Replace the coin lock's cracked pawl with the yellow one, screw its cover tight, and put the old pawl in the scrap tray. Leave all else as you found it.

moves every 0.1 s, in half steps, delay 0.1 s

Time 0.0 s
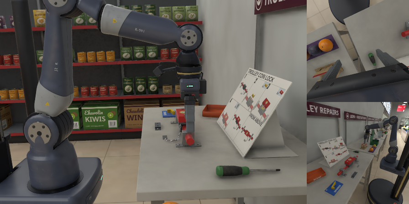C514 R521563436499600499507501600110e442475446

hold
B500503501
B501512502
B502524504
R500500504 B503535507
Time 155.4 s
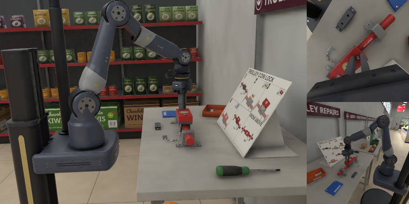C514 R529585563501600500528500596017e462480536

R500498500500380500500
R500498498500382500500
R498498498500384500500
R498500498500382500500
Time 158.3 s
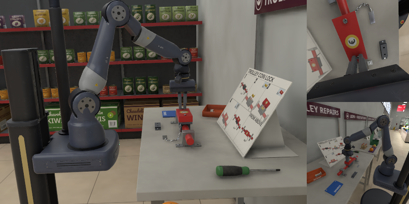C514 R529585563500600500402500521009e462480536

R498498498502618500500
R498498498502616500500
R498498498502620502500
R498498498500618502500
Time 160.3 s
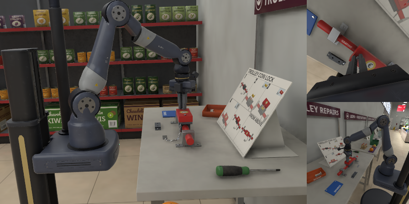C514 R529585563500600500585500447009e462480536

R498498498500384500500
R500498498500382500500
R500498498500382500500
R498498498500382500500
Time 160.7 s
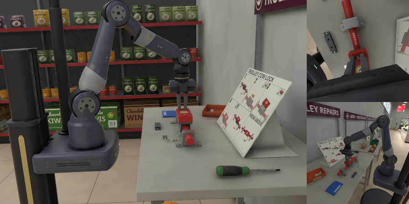C514 R529585563500600500595500530017e462480536

R498500498500384500500
R500500498500396500500
R500498498500438500500
R498498498500478500500
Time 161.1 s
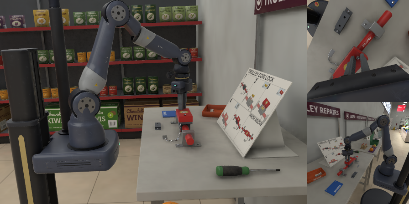C514 R529585563500600500545500589017e462480536

hold
hold
R500498498500500500483
hold
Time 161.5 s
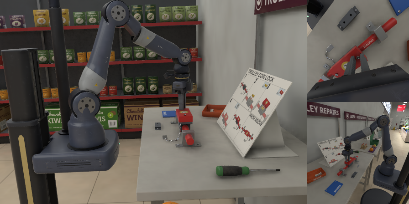C514 R529585563500600500541500591017e462480536

hold
R498500498
R498500498500506500500
R498500498500530500500
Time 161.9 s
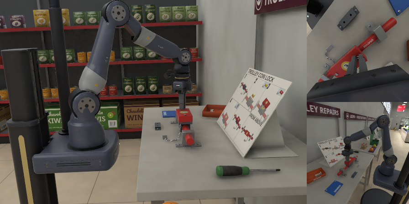C514 R529585563500600500543500590009e462480536

R498500498500558500500
R498500498502586500500
R498500498502606500500
R498500498500614500500
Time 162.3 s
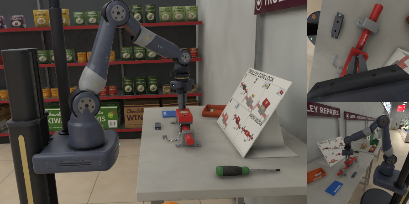C514 R529585563500600500587499550009e462480536

R498500498500618502500
R498500500500620502500
R498500498500614500500
R498500498500598500500
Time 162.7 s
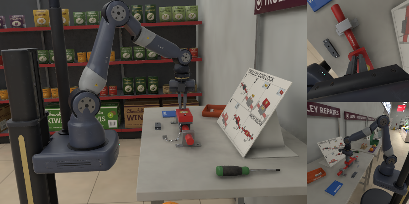C514 R529585563500600500593500464009e462480536

R498500498502574500500
R498500500500544500500
hold
hold
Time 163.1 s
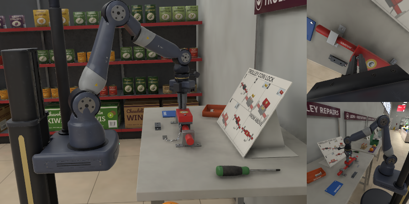C514 R529585562500600499575499434009e462480536

hold
R498500500502500500540
R498500500502500500540
R498500500500498500540
R500498498500498500533
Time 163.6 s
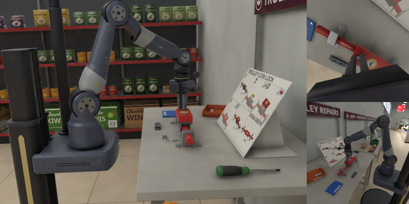C514 R529585563500600500575500434027e462480536

R500498498
hold
hold
hold
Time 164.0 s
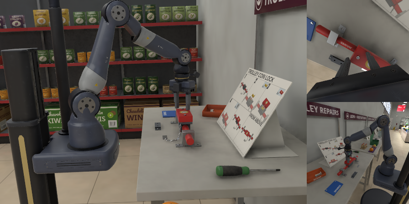C514 R529585563500600500575500434051e462480536

R498488498
R498470498
R504462478502486496500
R513470444506464490500
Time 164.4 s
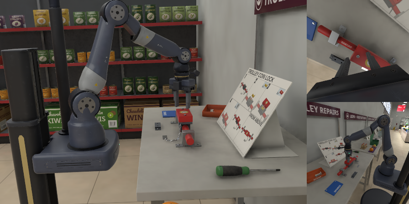C514 R529581562501600500576499435051e459478535

R520482412510446486500
R526492395510434482500
R526496389508428478500
R526498387503426476500
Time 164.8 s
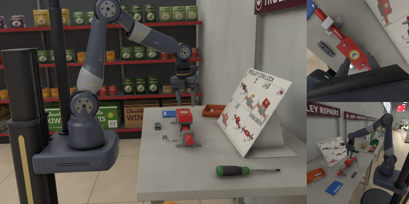C514 R534578543510599509596493472051e454476525

R528498385499428474500
R528498387495432472500
R527498383489432468500
R527498383483432466500
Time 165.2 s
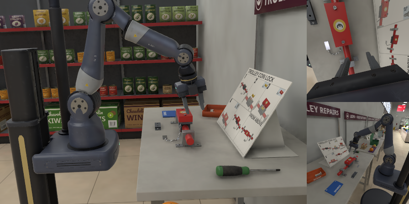C514 R539577517523596518593473525051e454476517

R528498385479436466500
R530498385473440467500
R528498385467442467500
R527496383461442467500
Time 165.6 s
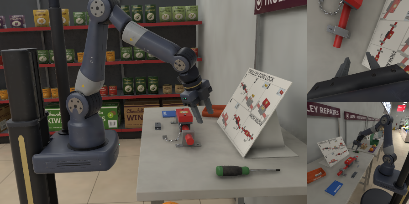C514 R545577492538591517562462569051e457478509

R527496381457444469500
R529496381451446471500
R528508387451452473500
R524526399455458475500
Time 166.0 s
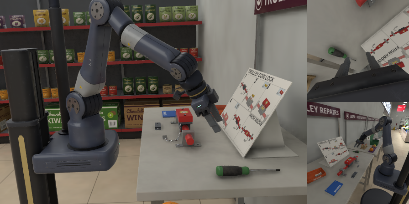C514 R551577465553584507519481596051e461481500

R518554424466468481500
R511582462480482488500
R504586490
R500562502
